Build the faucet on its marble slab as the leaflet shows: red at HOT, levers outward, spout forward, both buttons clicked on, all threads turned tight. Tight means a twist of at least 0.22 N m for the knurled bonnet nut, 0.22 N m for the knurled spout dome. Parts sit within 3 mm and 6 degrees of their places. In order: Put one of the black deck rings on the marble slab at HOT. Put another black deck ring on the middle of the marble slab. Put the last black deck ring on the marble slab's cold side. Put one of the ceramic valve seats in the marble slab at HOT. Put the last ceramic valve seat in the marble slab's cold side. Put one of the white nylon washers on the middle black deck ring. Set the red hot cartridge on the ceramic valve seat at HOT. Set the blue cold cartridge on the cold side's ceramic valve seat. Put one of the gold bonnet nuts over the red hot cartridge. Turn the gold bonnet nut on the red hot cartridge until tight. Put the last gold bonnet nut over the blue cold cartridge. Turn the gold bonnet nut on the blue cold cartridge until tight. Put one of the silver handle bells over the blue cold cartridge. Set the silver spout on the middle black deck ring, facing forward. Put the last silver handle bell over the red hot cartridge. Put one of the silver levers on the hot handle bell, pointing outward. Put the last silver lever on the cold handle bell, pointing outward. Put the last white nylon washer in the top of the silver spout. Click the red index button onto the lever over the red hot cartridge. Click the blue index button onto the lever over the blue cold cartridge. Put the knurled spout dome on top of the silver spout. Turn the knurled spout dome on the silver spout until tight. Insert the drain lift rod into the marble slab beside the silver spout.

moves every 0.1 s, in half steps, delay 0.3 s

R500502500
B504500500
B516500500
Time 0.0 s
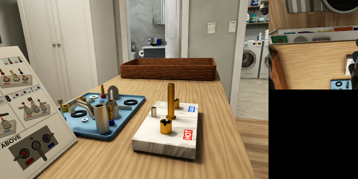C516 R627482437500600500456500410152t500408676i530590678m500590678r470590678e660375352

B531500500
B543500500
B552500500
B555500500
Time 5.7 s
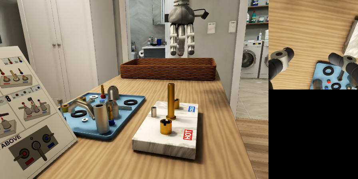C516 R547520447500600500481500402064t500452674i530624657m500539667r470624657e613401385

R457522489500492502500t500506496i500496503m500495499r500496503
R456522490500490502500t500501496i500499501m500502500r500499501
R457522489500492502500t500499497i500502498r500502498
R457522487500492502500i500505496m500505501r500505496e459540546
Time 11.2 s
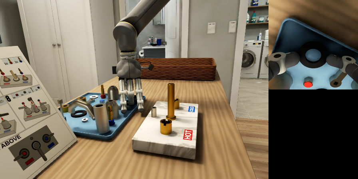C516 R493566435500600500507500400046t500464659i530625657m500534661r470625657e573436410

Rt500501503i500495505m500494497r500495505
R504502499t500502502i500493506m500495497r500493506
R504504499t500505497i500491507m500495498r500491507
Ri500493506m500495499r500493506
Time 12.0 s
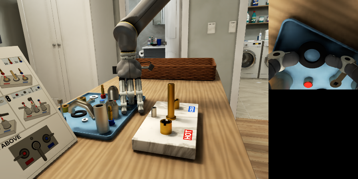C516 R494566435500600500507500400046t500463660i530612667m500532660r470614666e573436410

hold
hold
R502500498r500496503
R502496498
R502492500
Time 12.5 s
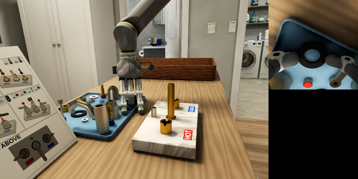C516 R494566435500600500507500400046t500462659i530611668m500532660r470613667e573436411

R502486500r500499501
R502478498
R502472498
R502468500e492510503
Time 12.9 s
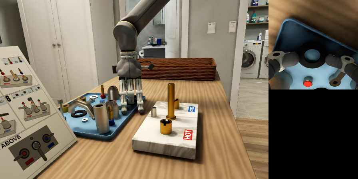C516 R494565435500600500507500400046t500463659i530610669m500532661r470610669e574436410

R504474499
R504488499
hold
hold
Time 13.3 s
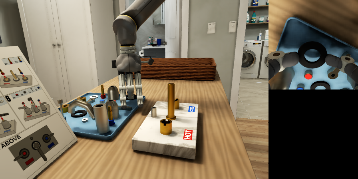C516 R493559435500600500507500400046t500463659i530610669m500532661r470610669e576432409

hold
R502472500
R503444495500504500500
R512432474500518500500
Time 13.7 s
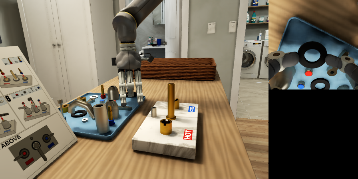C516 R494558435500600500507500400046t500463659i530610669m500532661r470610669e576432409

R519436448500536500500
R525446424500554500500
R530458405498568500500
R533464399498574500500
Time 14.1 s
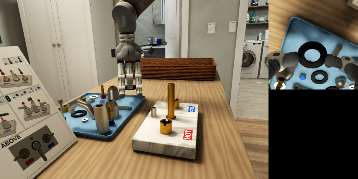C516 R494548433500600500501500400046t500463659i530610669m500532661r470610669e579425405

R535466396498576500500
R535466396498576500500
R535468396498574498500
R533472397498574498500
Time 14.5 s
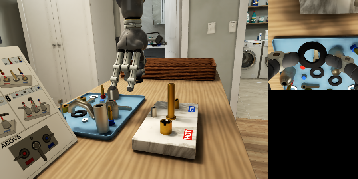C516 R501536410499600501447500415046t500463659i530610669m500532661r470610669e585408385

R533478397498574500500
R535486396498574500500
R535496398498574500500
R532516403498572500500
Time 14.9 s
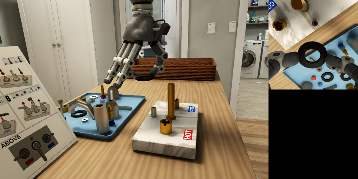C516 R508530387499600501409500460046t500463659i530610669m500532661r470610669e590398367

R527534412498564500500
R521554437498544500500
R514568465498526500500e435528536
R507562484498512500500
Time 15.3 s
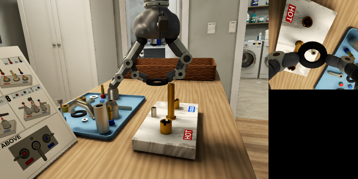C516 R515531366499600501401499515046t500463659i530610669m500532661r470610669e593395355

R503546493
R503522495
hold
hold
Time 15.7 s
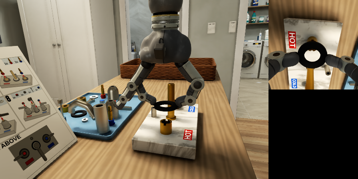C516 R517543359500600501405499533046t500463659i530610669m500532661r470610669e586398358

hold
R502508500
R502516500
R504520499
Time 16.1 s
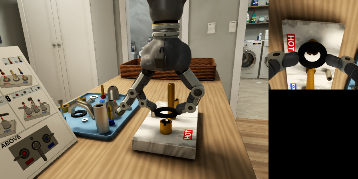C516 R517546358499600501405499532046t500463659i530610669m500532661r470610669e584399359

R504520499
R504516499
R502510500
R502506498500502502500
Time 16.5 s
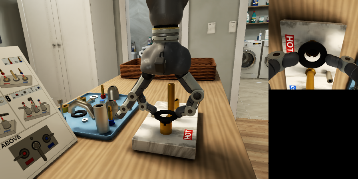C516 R517549359499600501405499532046t500463659i530610669m500532661r470610669e582400360

R502504498
R504504499
R502504500
hold
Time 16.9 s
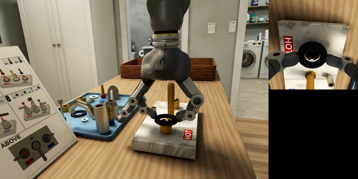C516 R517551359499600501406499533046t500463659i530610669m500532661r470610669e580401361

R502502498
R504504497
hold
R502504500
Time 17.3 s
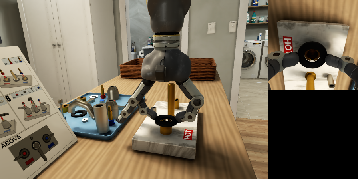C516 R517552359499600501406499533046t500463659i530610669m500532661r470610669e579401361

R502504500
R502504498
R502502498
hold
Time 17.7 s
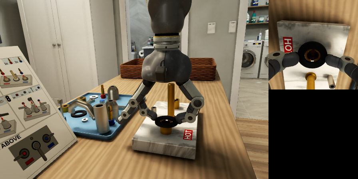C516 R517552359499600501406499533046t500463659i530610669m500532661r470610669e579401361

hold
R502508500
R502516500
R502522500
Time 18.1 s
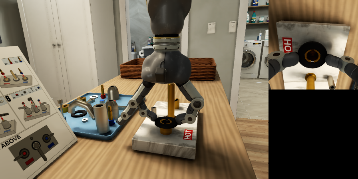C516 R517553359499600501406498533046t500463659i530610669m500532661r470610669e578402361

R504522497
R504518497
R502514500
R502508500
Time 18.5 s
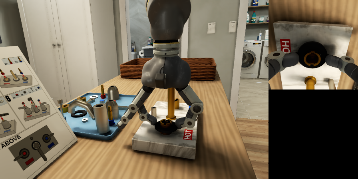C516 R517556359499600501406499533046t500463659i530610669m500532661r470610669e576403362

hold
hold
R502498498t500503499m500496499r500501499
R502498498t500501500m500499500
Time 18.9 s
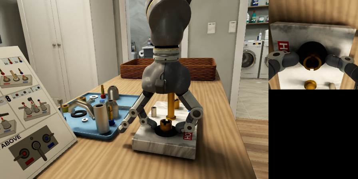C516 R517558359499600501406499533046t500463659i530610669m500532661r470610669e573404362

R502496500t500499501i500501500m500501500r500501500
R504496499t500498504m500502500
R502490500t500497505m500504501
R502484498t500499502i500508495m500506505r500509494
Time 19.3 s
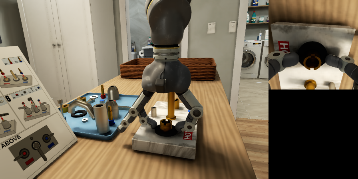C516 R517558359499600501406498533046t500462659i530610669m500532661r470607671e574404362

R502476498i500511492r500512491
R504470499i500511491r500512491
R502464500i500508493m500500501r500508493
R502462498i500504496
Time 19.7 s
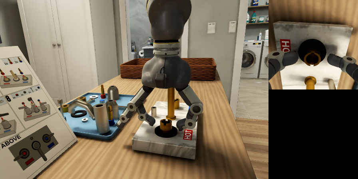C516 R517555359499600501406498533054t500460663i530613666m500537664r470613666e576403362

R502476498t500499500i500503497r500503497
Rr500505496
Ri500503497
Ri500507494
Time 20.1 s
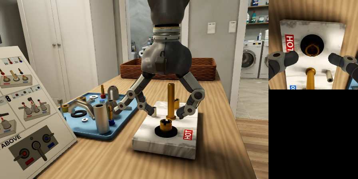C516 R517547359498600501406498533055t500461663i530619662m500538666r470620661e583399359

R502498502502502500500t500499501m500501501r500501499
R492486512500514500500i500508493
R480476524500528500500t500499501i500503497
R470480540500544500500
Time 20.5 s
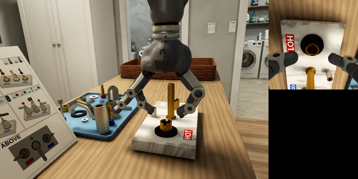C516 R517547359499600501406498534056t500460664i530622660m500539666r470625657e583399359

R460490552500558500500
R454498559500566500500
R450502564500570500500
R448502564500572500500e440540539
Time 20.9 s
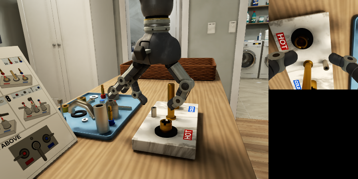C516 R512542366499600501418499557057t500459664i530624657m500539667r470624657e583399359

R448500564500572500500
R451500566500572502500
R450500564500572502500
R450502564500572502500
